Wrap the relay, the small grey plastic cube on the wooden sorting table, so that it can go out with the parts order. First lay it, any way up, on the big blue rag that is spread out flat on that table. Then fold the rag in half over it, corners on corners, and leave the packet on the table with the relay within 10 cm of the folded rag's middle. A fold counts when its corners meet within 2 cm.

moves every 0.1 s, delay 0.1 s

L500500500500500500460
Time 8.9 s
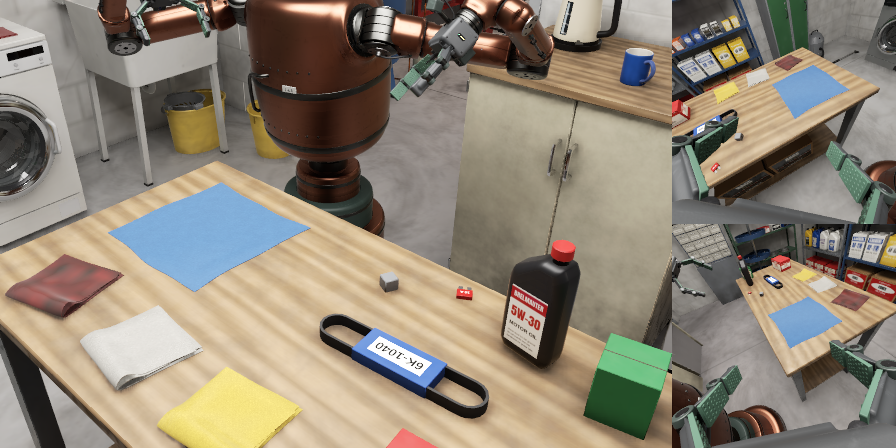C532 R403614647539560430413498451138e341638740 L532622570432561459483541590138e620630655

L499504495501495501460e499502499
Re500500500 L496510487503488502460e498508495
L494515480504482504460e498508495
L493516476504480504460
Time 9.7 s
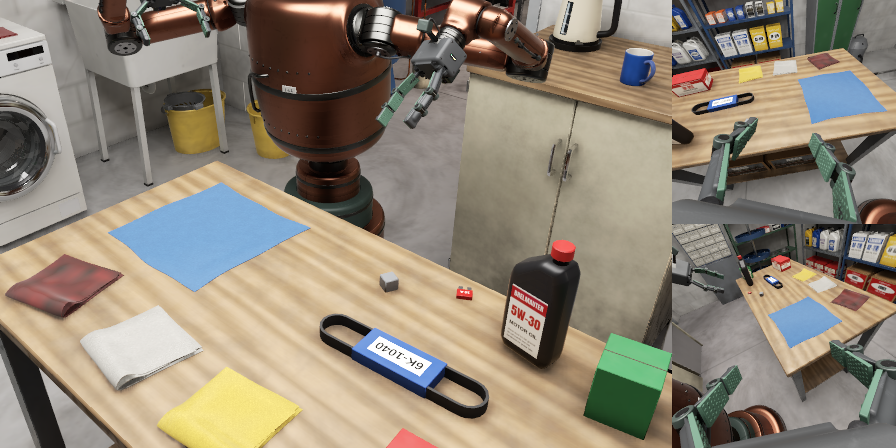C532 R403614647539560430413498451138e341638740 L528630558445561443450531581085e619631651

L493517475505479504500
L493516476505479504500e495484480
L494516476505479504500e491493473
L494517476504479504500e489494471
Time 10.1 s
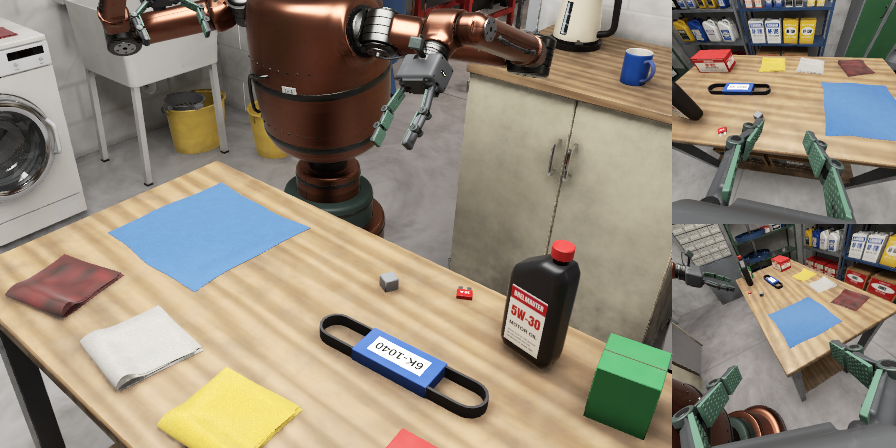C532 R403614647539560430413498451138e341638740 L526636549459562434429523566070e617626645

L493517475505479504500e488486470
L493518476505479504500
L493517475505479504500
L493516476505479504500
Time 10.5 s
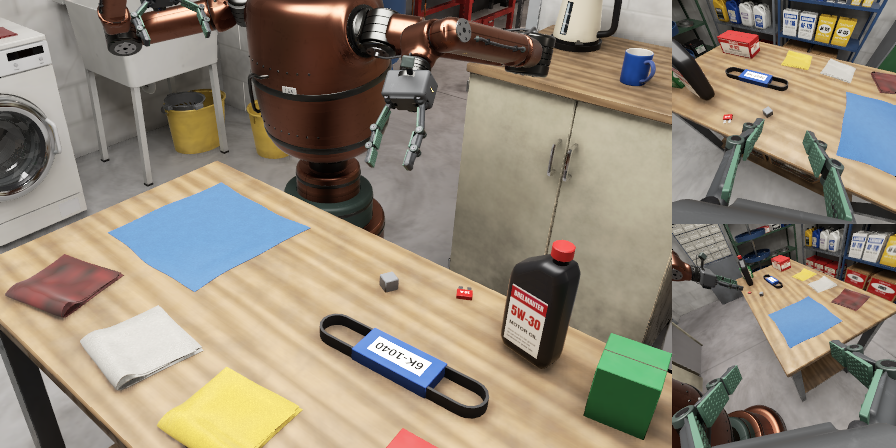C532 R403615647539560430413498451138e341638740 L523643540474565429413515546070e613622634

L494516476505479504500
L494516476505479504500
L495516477505479504500
L495514479505479505500
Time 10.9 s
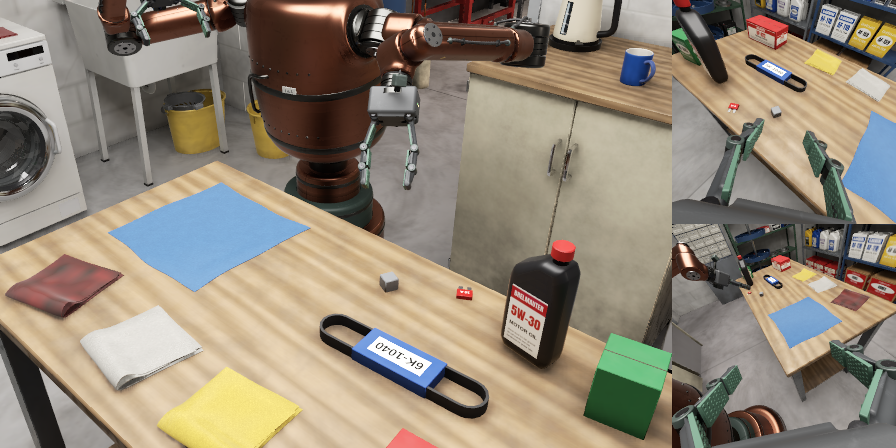C532 R403614647538560430413498451138e341638740 L521649531489569428403508523070e605612622

L496512482505479505500e469464473
L497511484505479504500e468464475
L497514482504481503500
R500500501 L498519478503483503500
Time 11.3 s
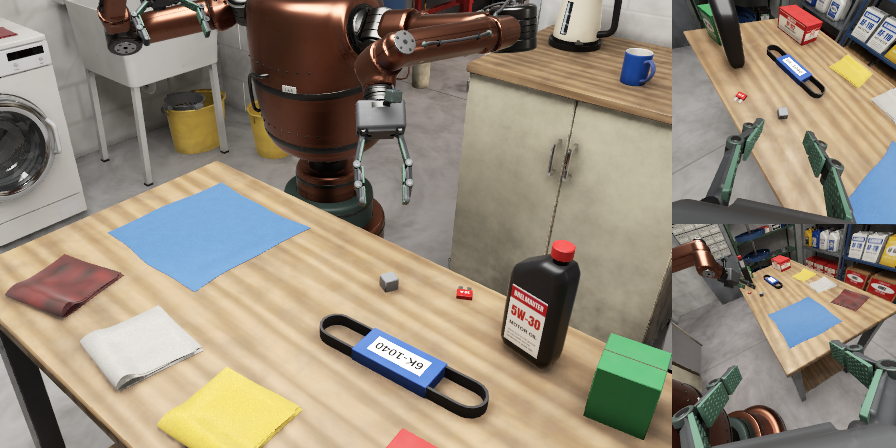C532 R403614647538560430413498451138e341638740 L520654524504573432400502496070e595600612

L498526471502489502500
L499531466501494501500
L501533466
L502533469
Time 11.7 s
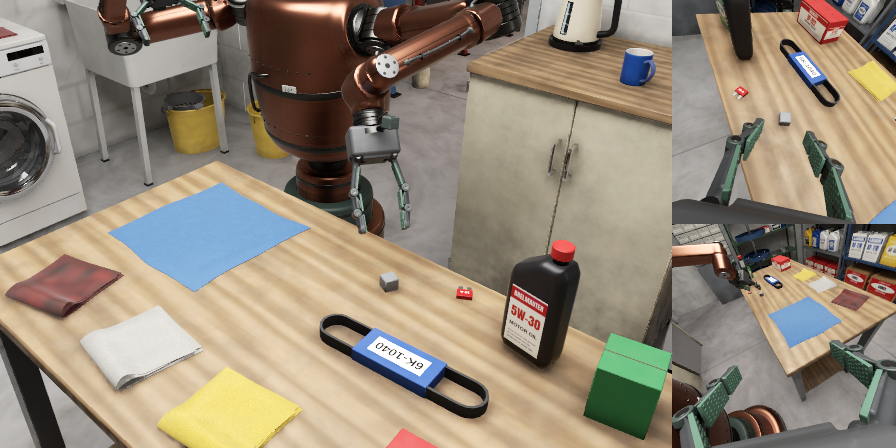C532 R403615647538560430413498451138e341638740 L519664513512575435402501483070e581589604

L502524478500501501500
L501513488
hold
hold
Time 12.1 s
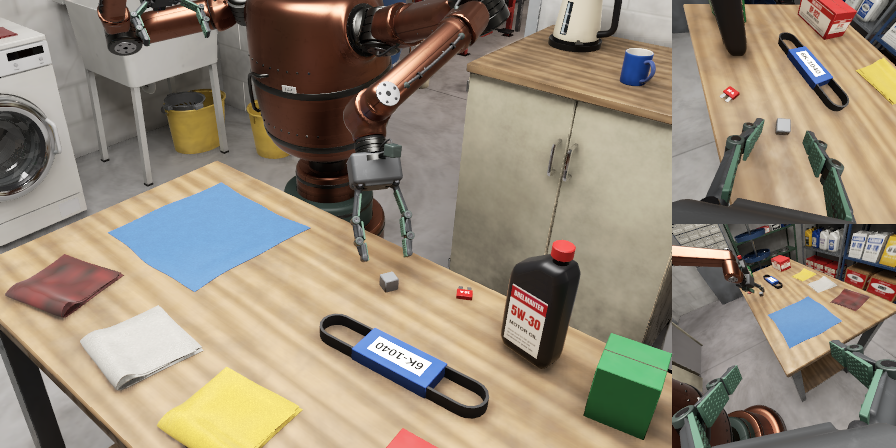C532 R403615647539560430413498451138e341638740 L520672505512575435402500483070e572585600

hold
L500500500500500500490
L501505496500498500500
L501511491500496500500e479492493
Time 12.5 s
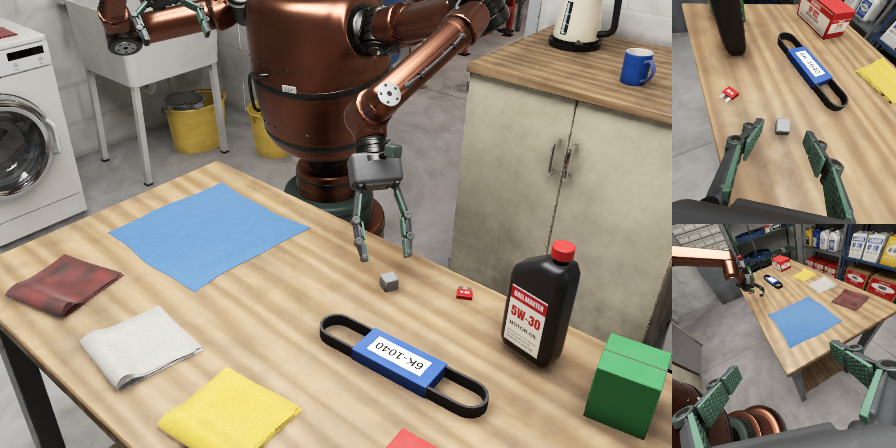C532 R403614647539560430413498451138e341638740 L520672505511575435401500483068e572585600

L502515488500494500500e469489490
L501515488500494500500
L502513489500494500500
L502512491500495500500
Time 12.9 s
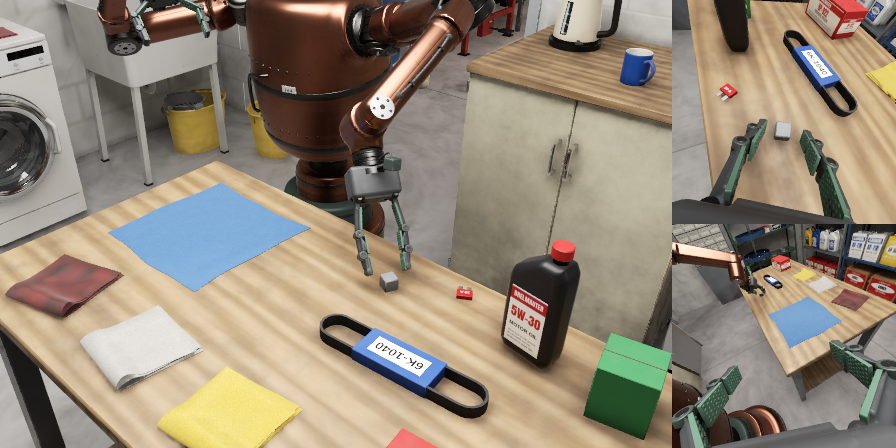C532 R403615647539560430413498451138e341638740 L520677501516575436403500476060e563582597

L501508493
hold
L500500500
L501498501500500500460
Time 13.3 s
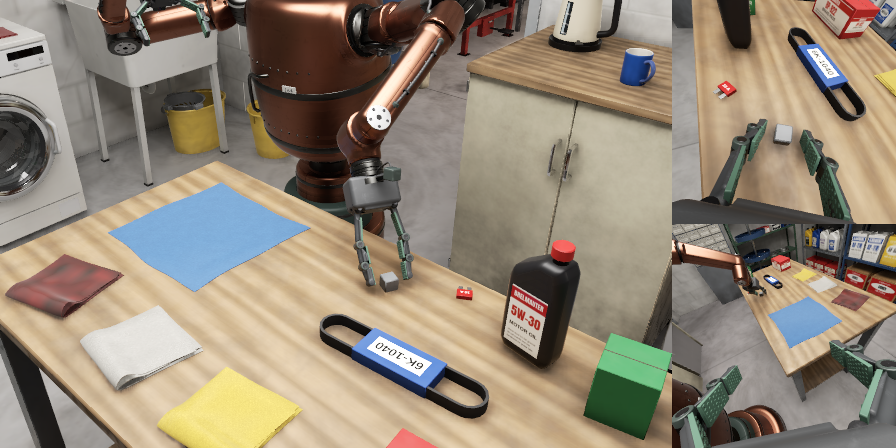C532 R403615647539560430413498451138e341638740 L521680499518575436404500473060e557582595

L501499501500500500460
L500500500500500500460
L500500500500500500460
L500499500500500500460
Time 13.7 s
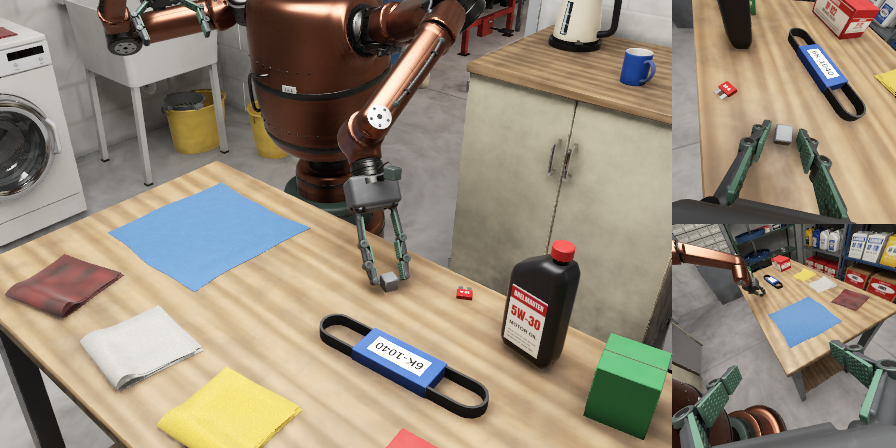C532 R403614647539560430413498451138e341638740 L521680499518575436404500473042e557582595

L500499500500500500462
hold
hold
hold
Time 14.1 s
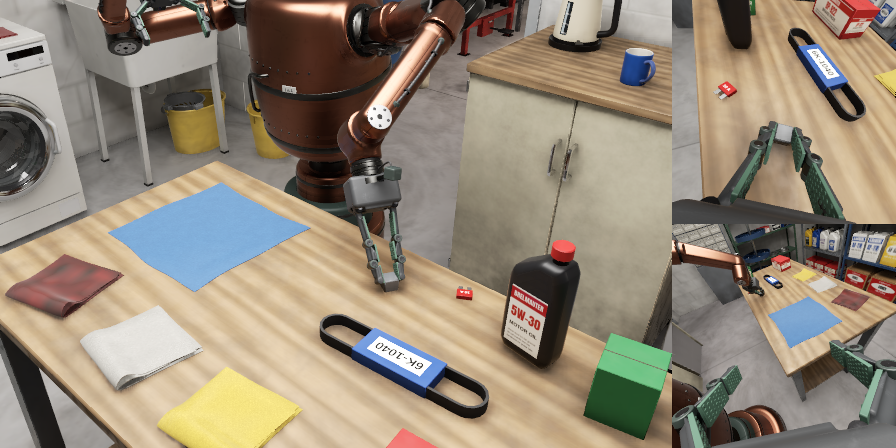C532 R403614647539560430413498451138e341638740 L521680499518575436404500473027e557582595

hold
hold
hold
L496480502500501500500
L492460504500502500500
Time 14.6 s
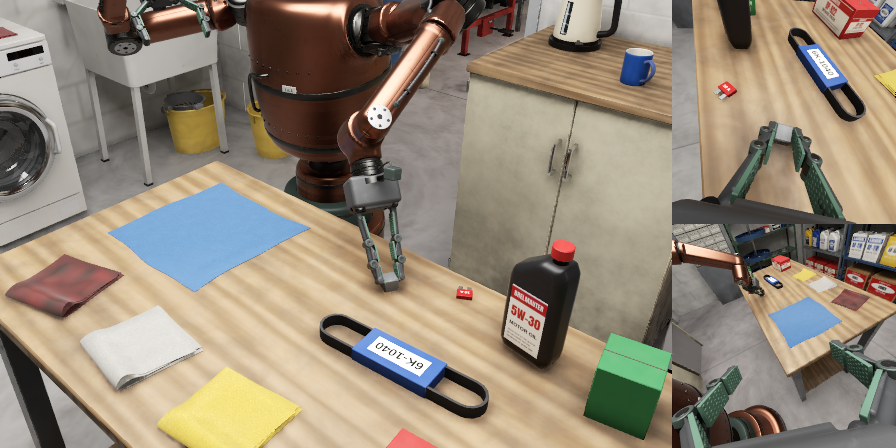C532 R403614647539560430413498451138e341638740 L521680499518575436404500473027e557582595

L484447508500503500500
L477451511500504500500
L469461513500506500500
L465471514500509499500
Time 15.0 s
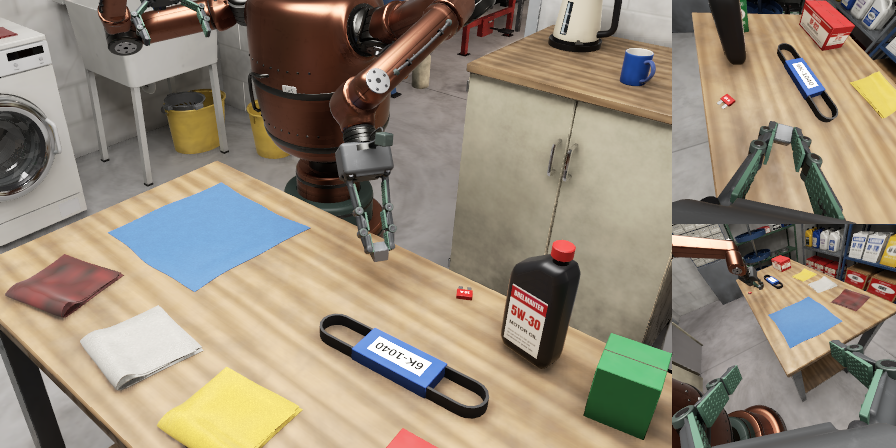C532 R403614647539560430413498450138e341638740 L514662501515575435403499477027e563579598

L465480515500514499500
L464486516500518500500
L459492518500520501500e508503502
L452496520500520501500e500500500
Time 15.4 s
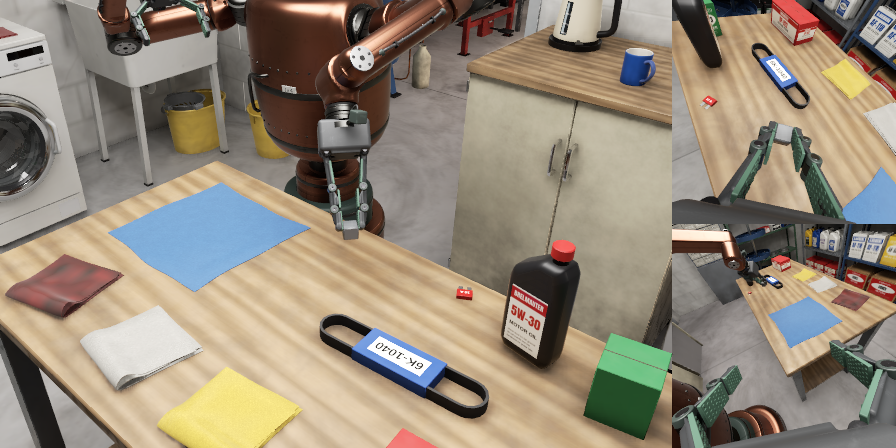C532 R403614647539560430413498450138e341638740 L501655507504575434400500495027e564577600

L447499523500520500500e491497498
L444499524500520500500e486494497
L444499524501520500500e483493497
L444499524501519500500e481493496
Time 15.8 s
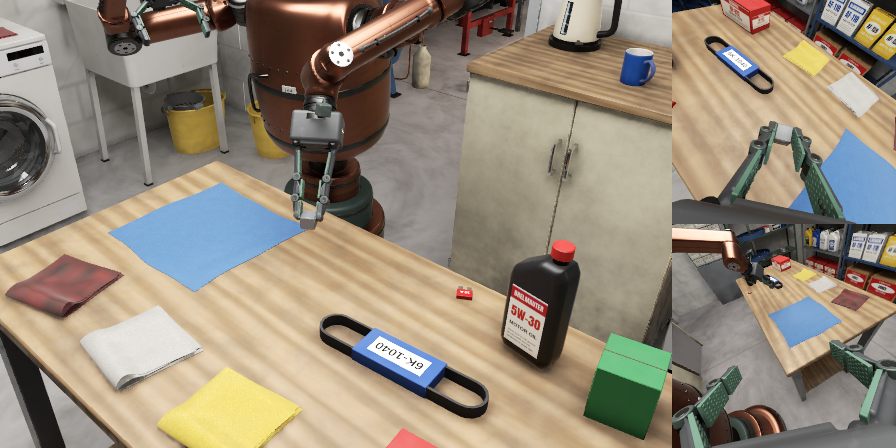C532 R403614647539560430413498451138e341638740 L482655515487575435402501520027e562576600

L444500524500519500500
L442500525500519501500
L442499524500520501500
L443499524501520501500
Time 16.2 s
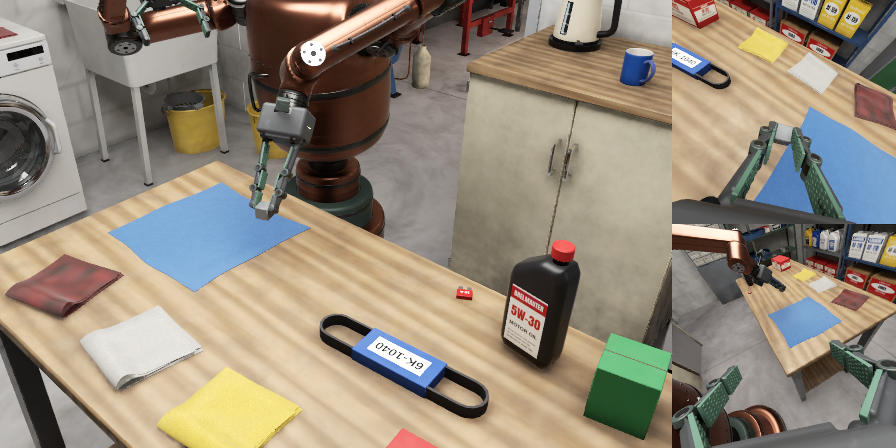C532 R403614647539560430413498451138e341638740 L461655524473575440409501542027e553573598

L444500523500520500500
L447502523500521501500
L455504519500521501500e486512491
L463509515500520501500
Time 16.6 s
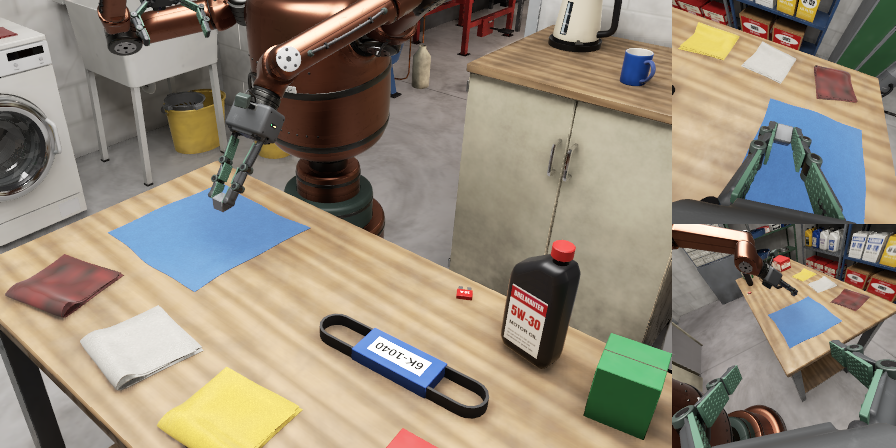C532 R403615647539560430413498451138e341638740 L441655532458575449423501564027e544572596

L467519513500514501500
L466528514
L470534513
L478535510500500500500e468508495
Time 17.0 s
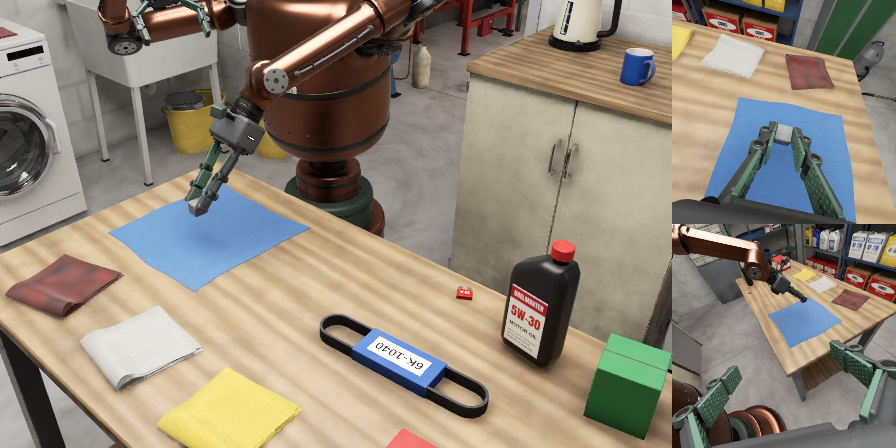C532 R403614647538560430413498451138e341638740 L428663537450575457434500575027e537577593

L489534505e481514493
L494531503e492522490
L497525502e498521491
L499518502e499515494
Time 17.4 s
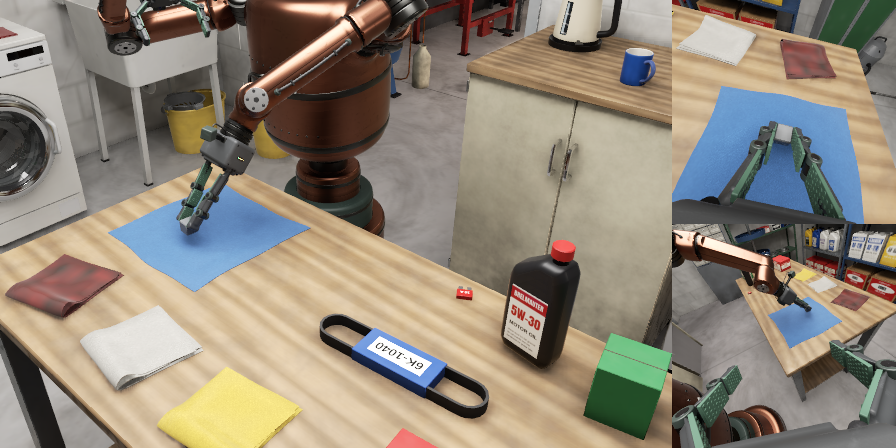C532 R403614647539560430413498451138e341638740 L423675539451575457434500575027e528581591

L500509501e500508497
hold
hold
hold
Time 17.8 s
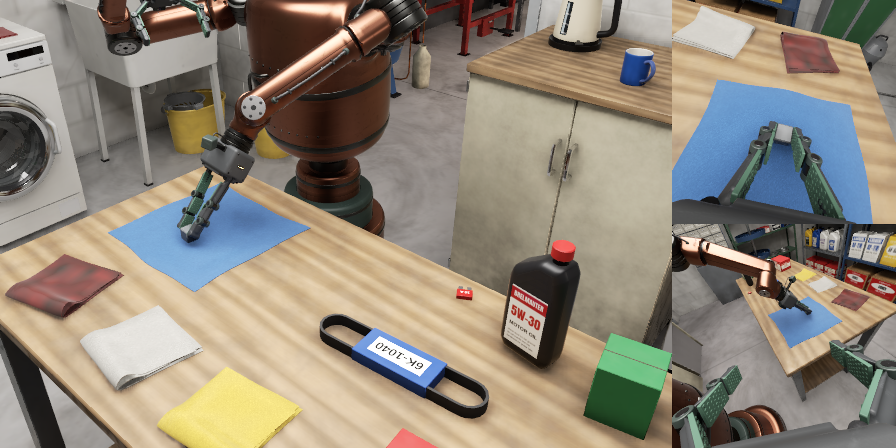C532 R403614647539560430413498451138e341638740 L423679539450575457434500575027e528585589

hold
L503501500
L506502500500500500528e501497501
L506502500
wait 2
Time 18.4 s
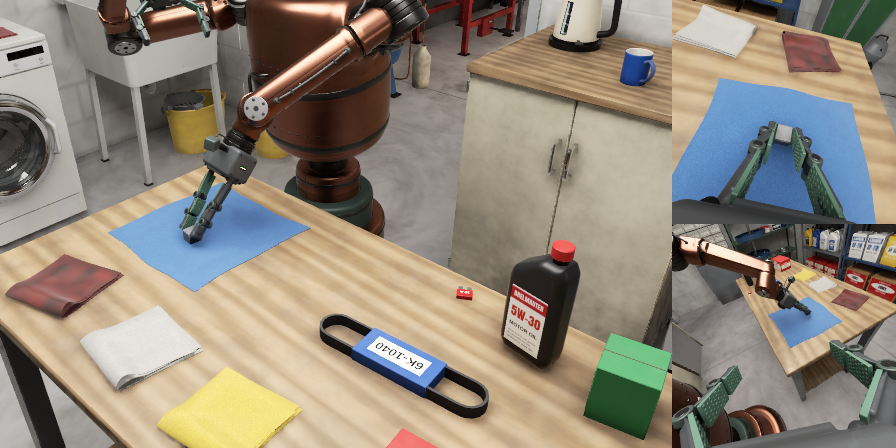C532 R403614647539560430413498451138e341638740 L424679539450575457434500575031e528584589

hold
hold
R501501499500500500460 L501497501
R503509492501499501460 L507483506
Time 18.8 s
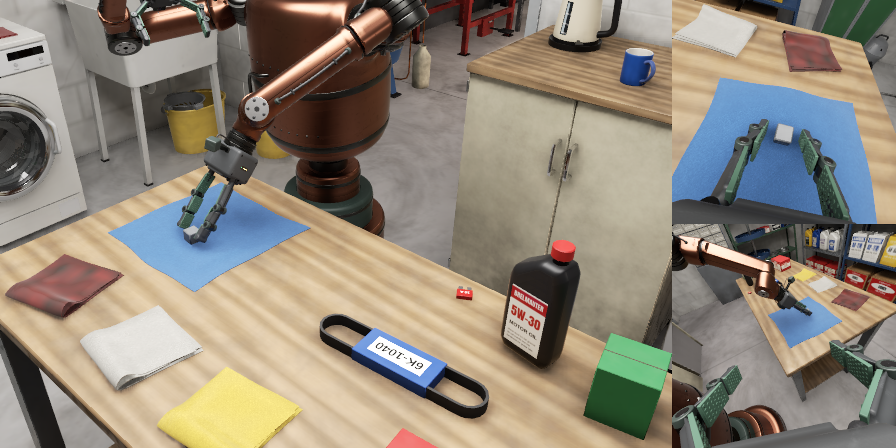C532 R403615647539560430413498451138e341638740 L424679539451575457434500575055e528584589

R505518484502498501460 L514468510500500500489
R507524479503497502460 L522460513500501500500e534481510
R508526478503497502460 L527464512500504500500e539484511
R507526478503497502460 L526476508500510500500e541495508
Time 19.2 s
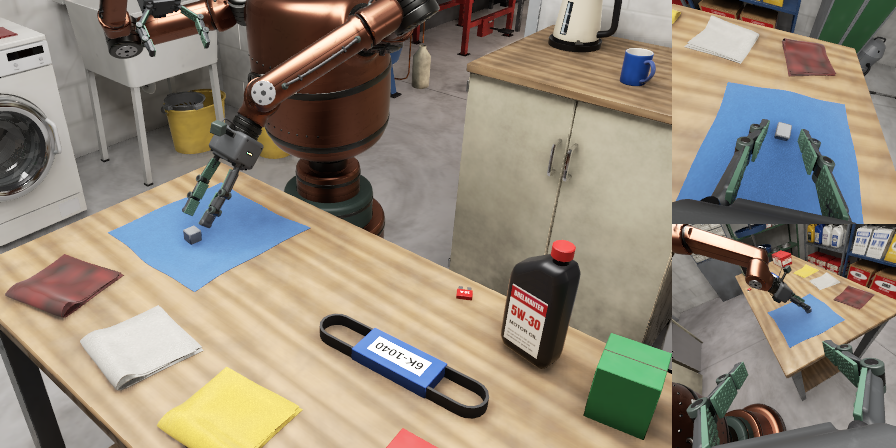C532 R405620642539562432414498449119e342640737 L428670542450575457434500575049e535580591

R507526477503497502460 L523485504501516499500e542507504
R507526478503497502460 L522492501501520499500e541517501
R507527477503497502460 L524494499500522500500e540522501
R507526478503497502462 L526495498500522500500e537520503
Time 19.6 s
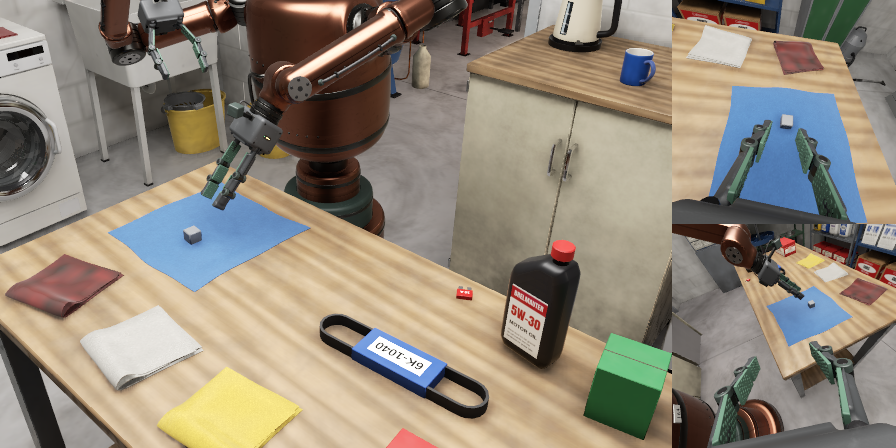C532 R407629634541566436417498445082e344643730 L437663544445576466448500585044e550580593

R507526478503497502500 L527496498500522500500e532518504
R507525478503497502500 L527498498500522500500e525514504
R507526478503497502500 L527499499500522501500e520508505
R507526478503497502500 L527500499500522501500e514505504
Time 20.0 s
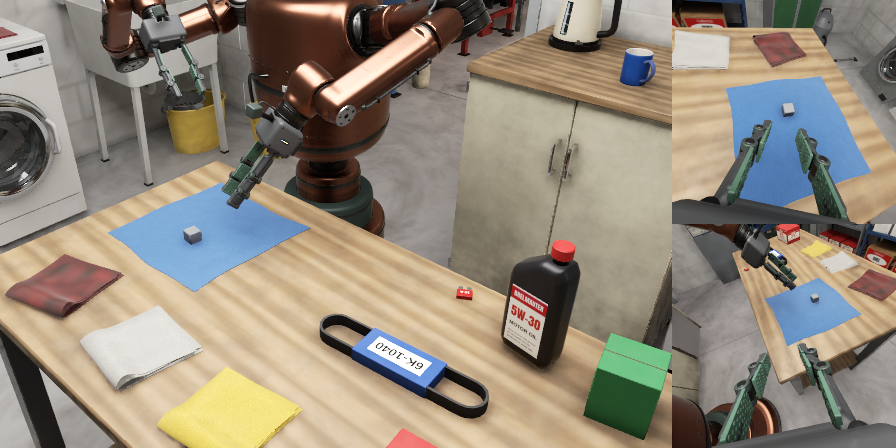C532 R410639626542569441419499441046e347646724 L447662544438576482472500596044e562587595

R507526478503497502500 L527501499500522500500e509504502
R507526478504497502500 L527502498499522500500
R508526478504496503500 L529503499499522500500
R509526479503497503500 L531505499499522500500
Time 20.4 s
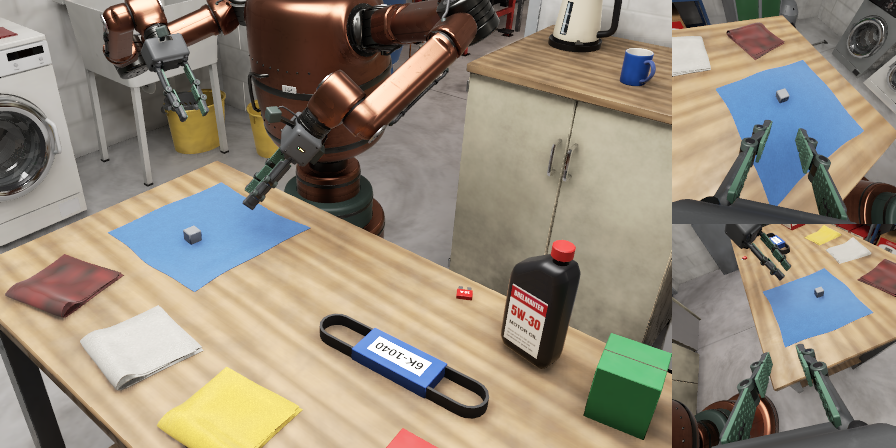C532 R413649617542573446422500438044e350649717 L457662543435576500500500600044e566589596

R510526480502498502500 L532506499500522500500
R510525481501499501500 L532507499500522500500
R510524483501499501500 L532508499500522499500
R510522484 L532509499500522499500
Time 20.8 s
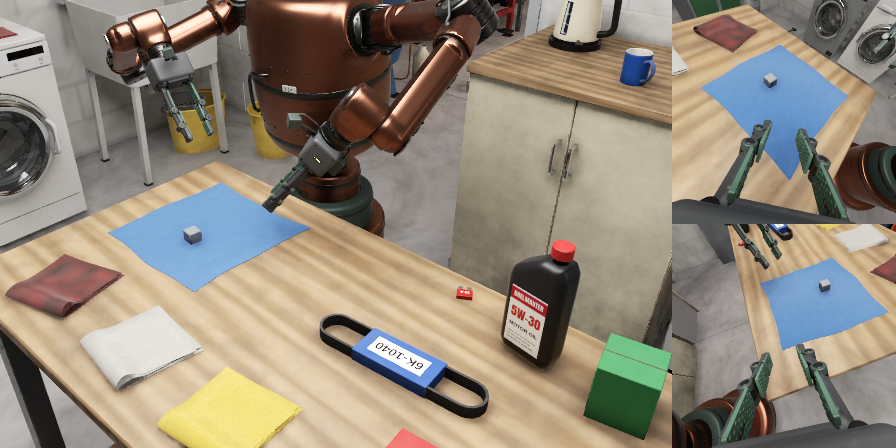C532 R416659610542576450424500435044e354651711 L469664542437576517527500596044e565589595

R510522485 L532510498500522499500
R510520487500499500500 L532510498500522499500
R509518489 L530509499500520499500
R507511493 L520506500500514500500
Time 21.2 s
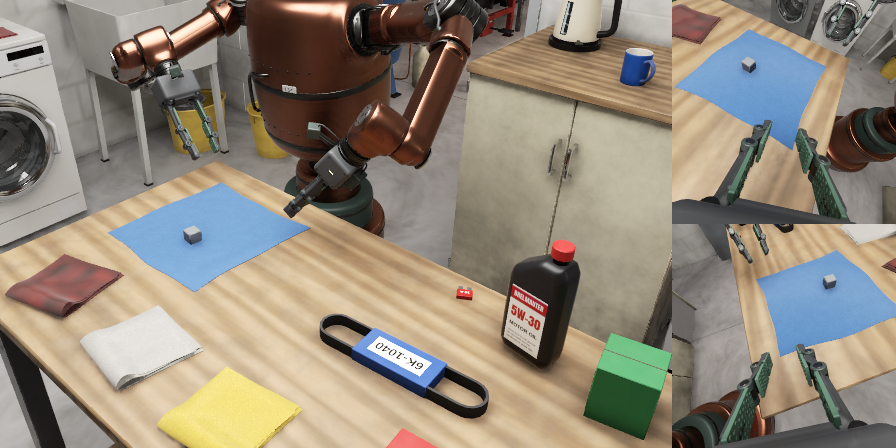C532 R420667604542576451424500435044e357654707 L480668542445576534553500585044e558589592

hold
hold
hold
hold
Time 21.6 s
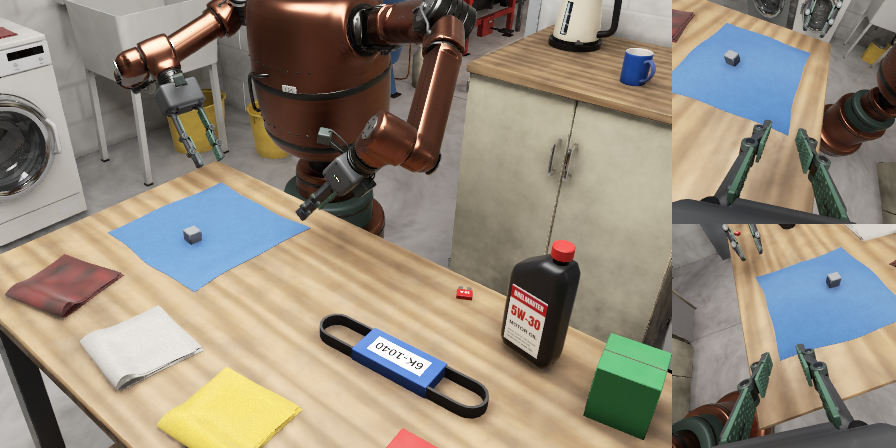C532 R422670602543576451425500434044e359655705 L486670542449576541563500578044e553589591

hold
L500499500
R500499501e500503496 Le501501501
Re498506495 L500498501e503503501
R500499500e497507493 Le505506501
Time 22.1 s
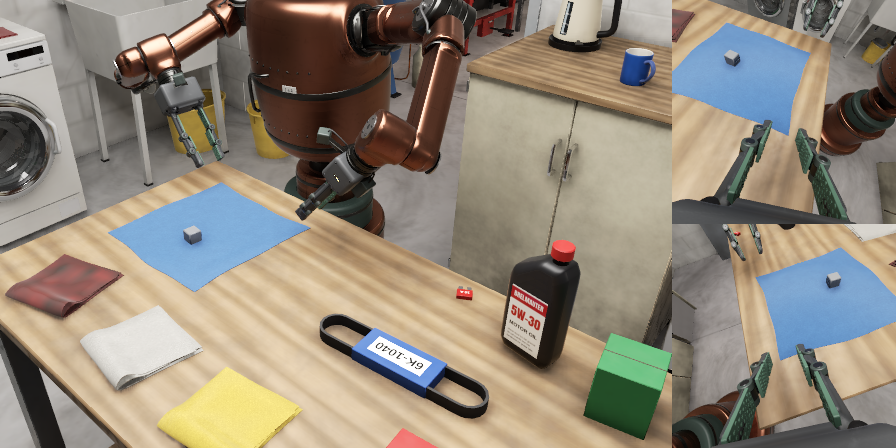C532 R422670602542576451425500434044e359655705 L486669542449576540563500578044e553589591

Re496507492 Le506509501
R500497501e495508491 Le507512501
R500498501e494510490 Le508515501
Re493510488 L500499500e509517501
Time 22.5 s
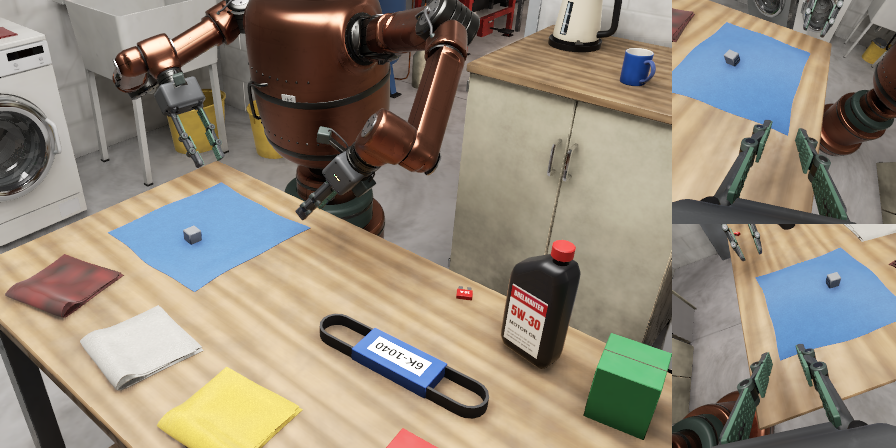C532 R422670602542576451425500434044e357658703 L486669542450576540562500578044e555592591

Re493511487 Le509519501
Re493511487 Le509521501
Re493511487 Le509522500
Re493511486 Le508523500
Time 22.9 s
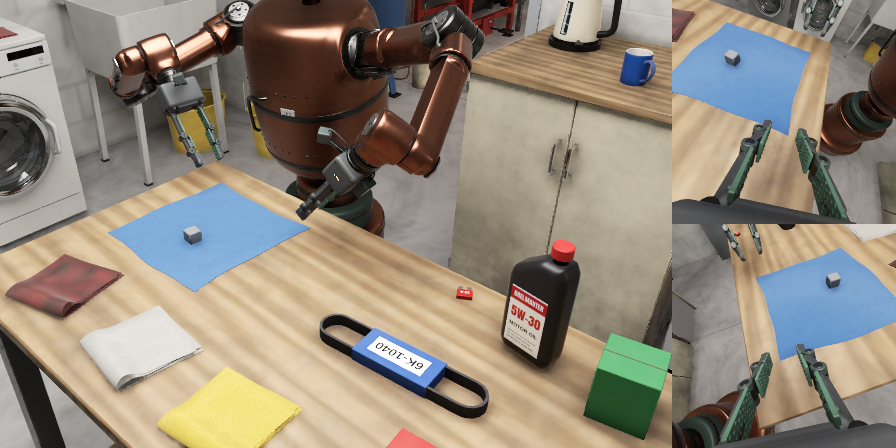C532 R421669602542576451425500434044e355662699 L486669542449576540562500578044e558599592

Re493512485 Le508525499
R500500501e494512485 Le508527499
Re494511486 Le507526498
Re495509487 Le505524498
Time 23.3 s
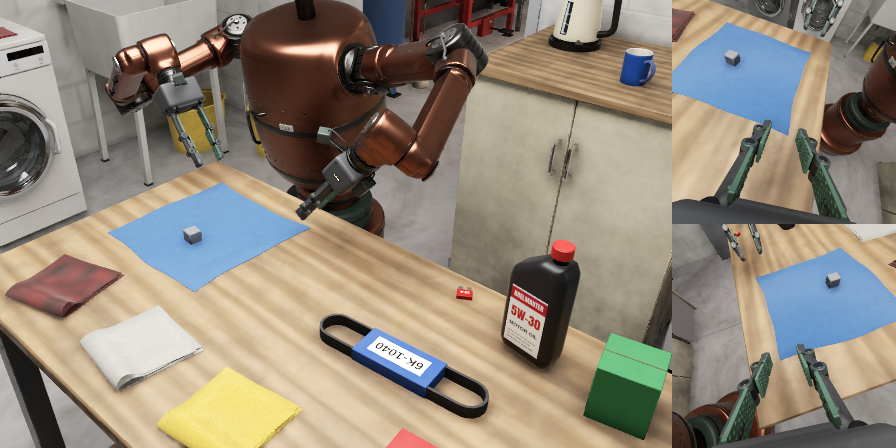C532 R421670602542576451425500434044e352667694 L486669542449576540562500578044e561608592

R500500500500500500500e496508488 Le504521498
Re497507490 L500500501e503518498
Re497505492 L500501501e502515498
Le500510498
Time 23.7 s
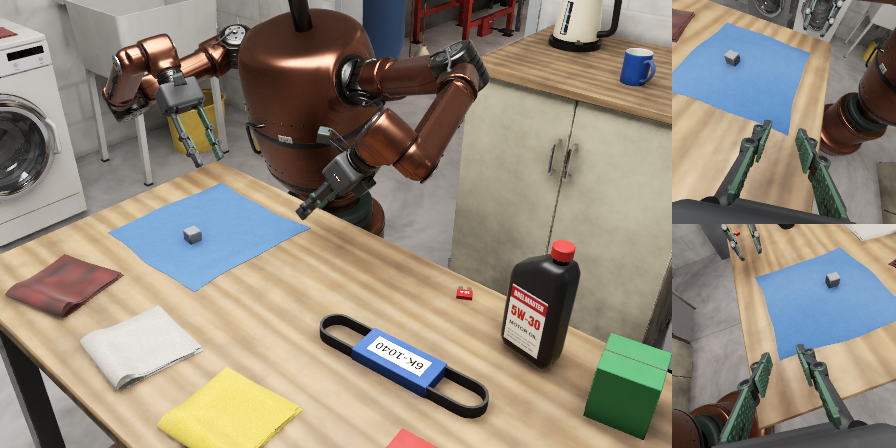C532 R421670602542577451425500434044e350670690 L486669542449576540562500578044e564616591

hold
hold
L500500500
R500501501
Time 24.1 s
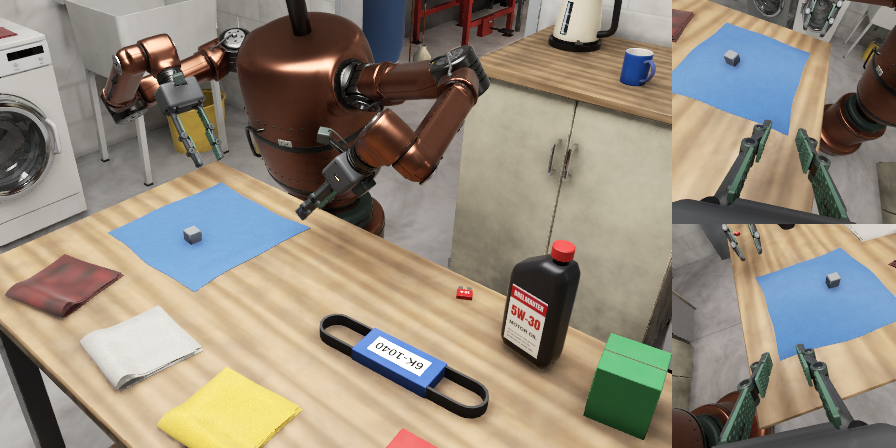C532 R422669602542576451425500434044e350671688 L486669542449576541563500578044e564619591

hold
hold
hold
R504506494 L493506504
R507512487 L485512507
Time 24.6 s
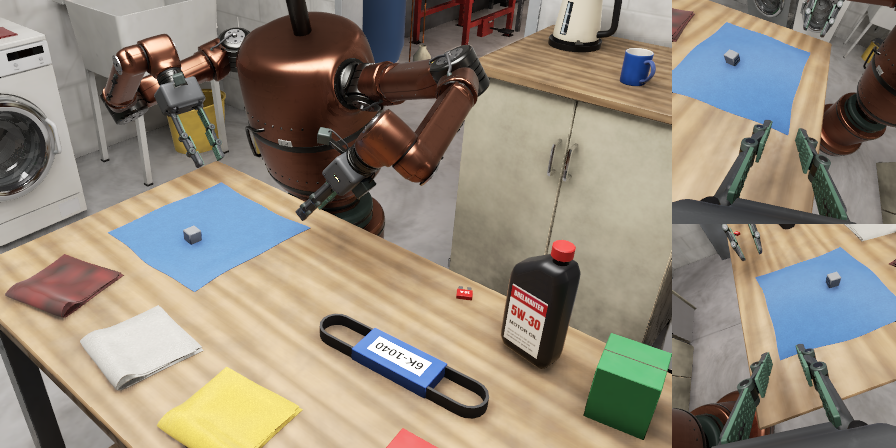C532 R422670602542576451425500434044e350671688 L486670542449576541563500578044e564619591

R510517482 L480517510499501499500
R510518483 L480517510
R508519487500501500500 L484518509
R506520491 L488519507
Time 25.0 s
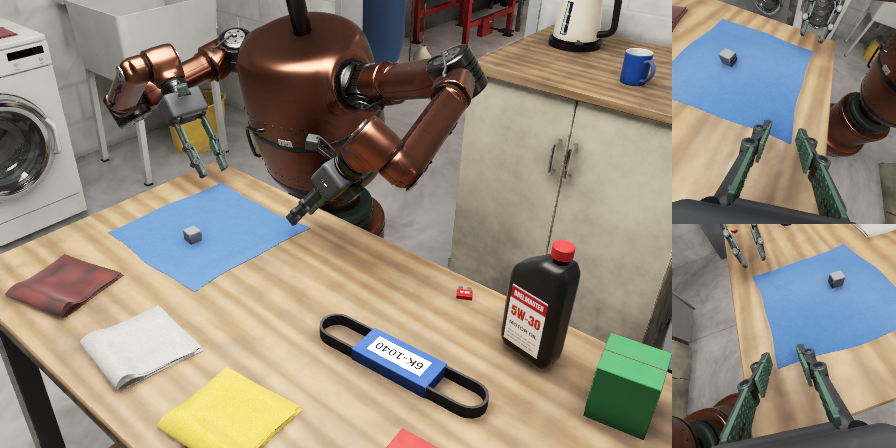C532 R424675597542577452425500434044e353673685 L480675544451577540563500577044e562618590

R503519495 L494519503
R501515498500500500500 L497516502
R500509500 L500510501
L500504501
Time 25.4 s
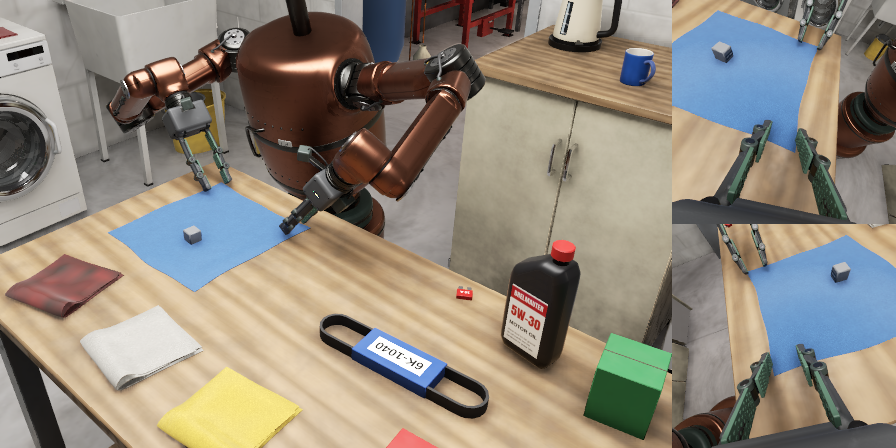C532 R426682594542577451424500435044e354677685 L476682546451577540563500577044e561618589

hold
hold
L500504500
R500504500501500500490 L500504500500500499490
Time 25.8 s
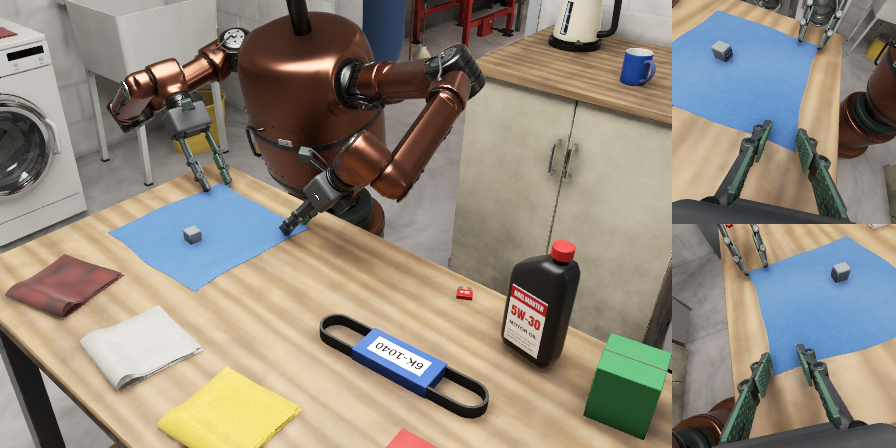C532 R426682594542576451424500435044e354677686 L476682546450577540563501578044e561618589

R499504499 L499504499
R497505498501500500490 L497504497500500499490
R496505497501500500490 L497505496500500499490
R495505496501500500490 L497505495501500499490
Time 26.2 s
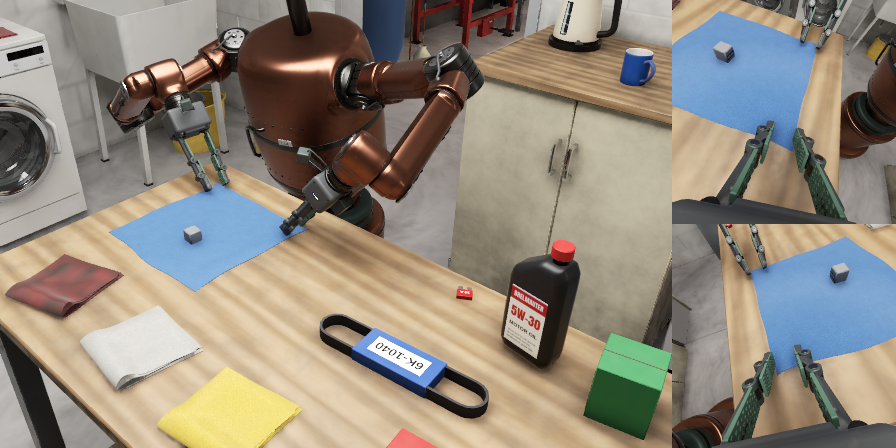C532 R425682593542576451424499435033e354677686 L476682545450577540563501578034e560618589

R495505496502500500490 L497505495500500500490e494502496
R495505496502500500490 L497505495500500499490
R495505496501500501490 L497505495500500499490
R494505496501500501491 L497505494500499499490
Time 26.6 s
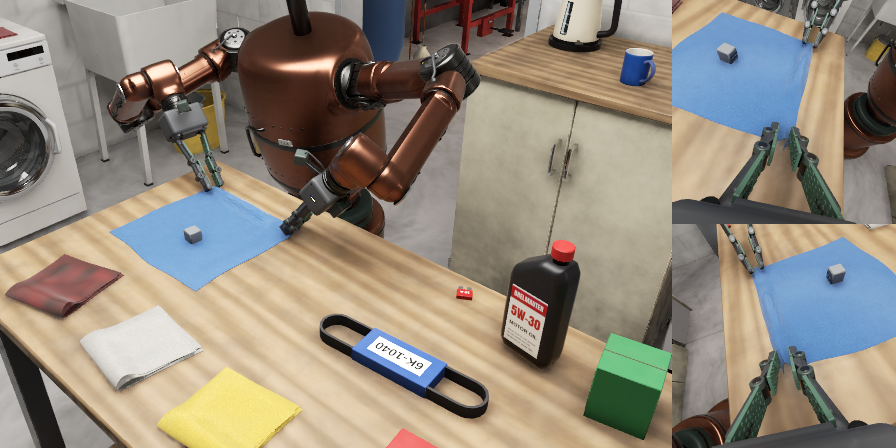C532 R424682592543576451425500434017e354677685 L474682544450576541563501577016e558618588

R493506496501500501493 L497505494500499499493
R494504496501500500495 L498505495499500499495
R496504497 L498505496499500499500
hold
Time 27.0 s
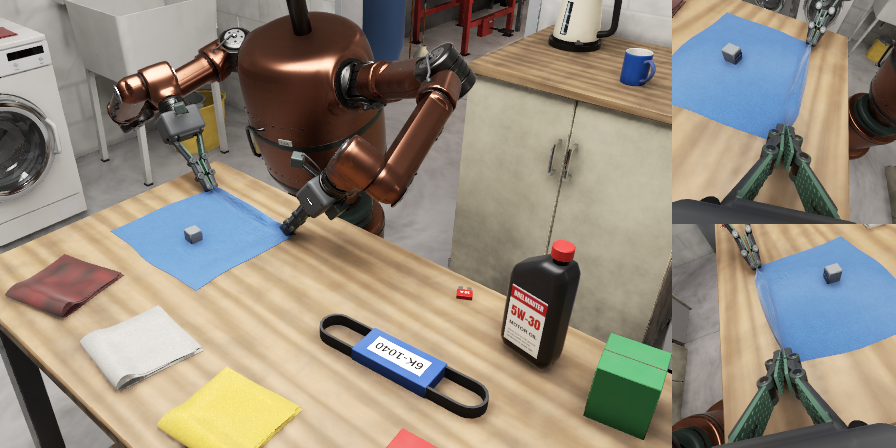C532 R422682591543576451425500434003e354677685 L473682542450577540563500577002e555617587

hold
R498502498 L500503498
R496495496 L499497496
R493487494 L496489494
R490479490 L491480490
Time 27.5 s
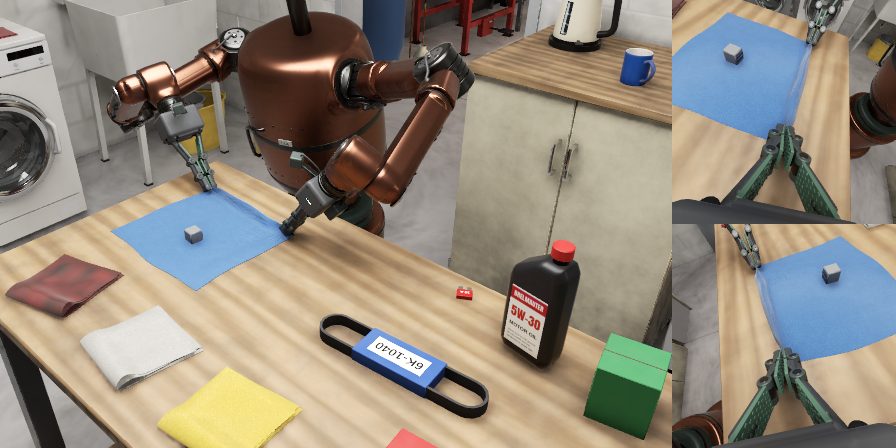C532 R422682590543577452425500434003e354676685 L473682542450577540563500578003e554617587

R488476489 L487476489500500500500
R490483491 L489483491
L494493495
hold
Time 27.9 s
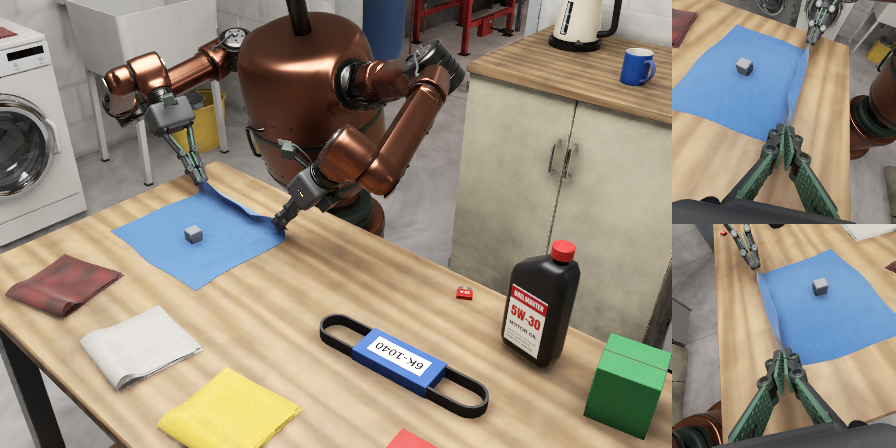C532 R418675586542577452425501434003e354671682 L469675538450577540563500578003e548615586

hold
hold
R491489491499506500500e502494496 L492489491500495501500
R483478483499511500500 L484478483500489501500
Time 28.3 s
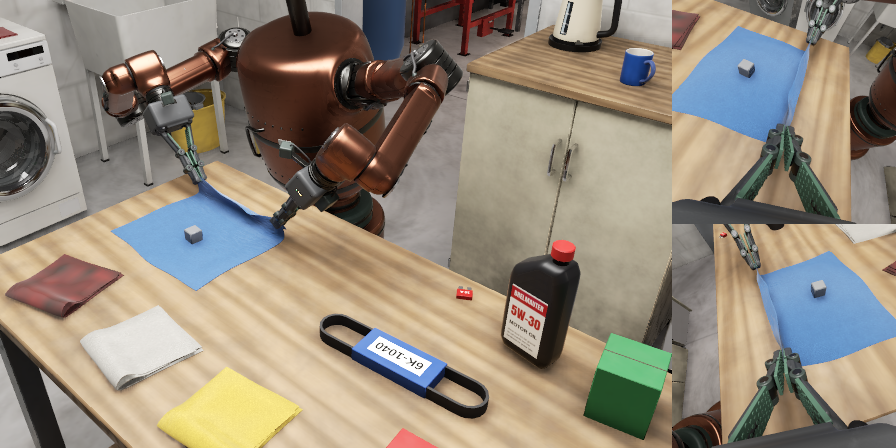C532 R418675586542577452425500434003e354670682 L469675537450577540563500578003e548615585

R477470476499515500500 L476470476500485501500
R475472475499515500500 L474471475500484501500
R473479472499516500500 L472479473500483501500
R471488470499517499500 L471488471500483501500
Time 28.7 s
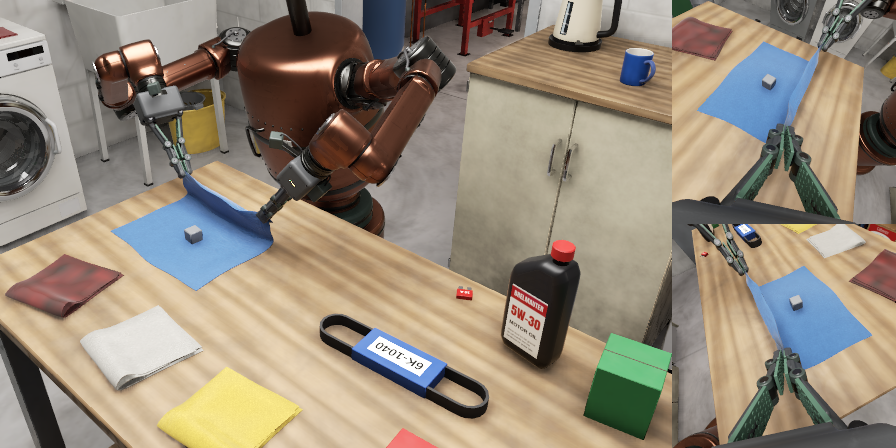C532 R411666579534576445415500447003e355663680 L461666530444576532550500586003e543613585

R472500470499516499500 L471500472501485501500
R474509473498513500500 L473509473500487501500
R478517477499510500500 L477517477500489501500
R481519481499509500500 L481519481499491501500
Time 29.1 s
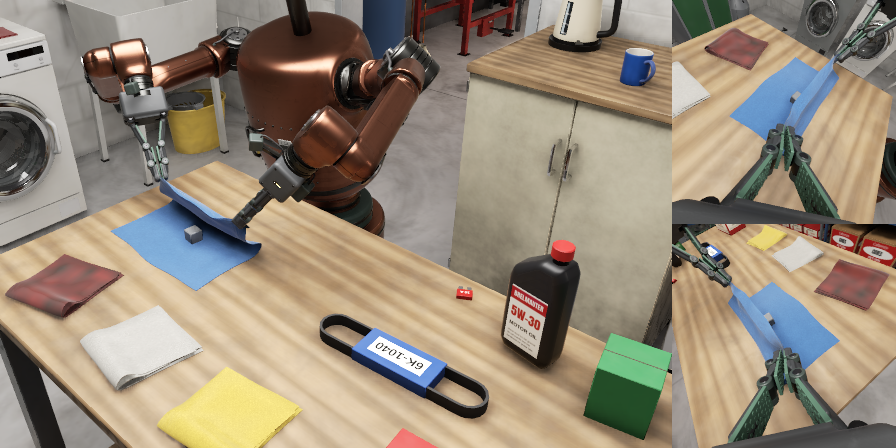C532 R401665568524576439407501464003e357659677 L451664520438575522533500594003e534613583

R484519484499508500500 L484519484500492501500
R485519485499507500500 L485519485500493501500
R487518486499506500500 L486518486500494500500
R488517487499505500500 L487517487499494500500
